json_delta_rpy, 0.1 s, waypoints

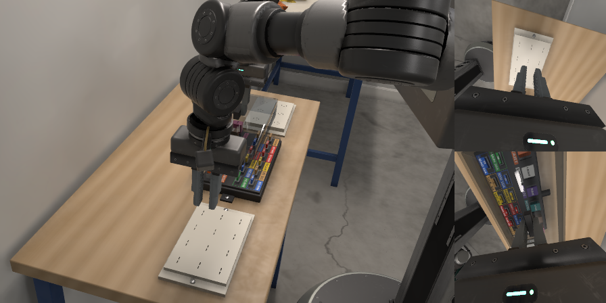R 504 -45 141, 0 -1 -100, 96 -27 0, 13. L 563 318 152, 0 0 -100, 96 -26 0, 16. Camera 551 938 639, -2 -85 -53, -100 -1 7

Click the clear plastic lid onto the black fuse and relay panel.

{"right": {"position": {"x": -20.1, "y": 29.6, "z": -15.0}, "rotation": {"roll": 0.5, "pitch": -0.1, "yaw": 0.1}, "grip": 0.00}, "left": {"position": {"x": 1.1, "y": 0.2, "z": -0.7}, "rotation": {"roll": 0.0, "pitch": 0.1, "yaw": 0.1}}}
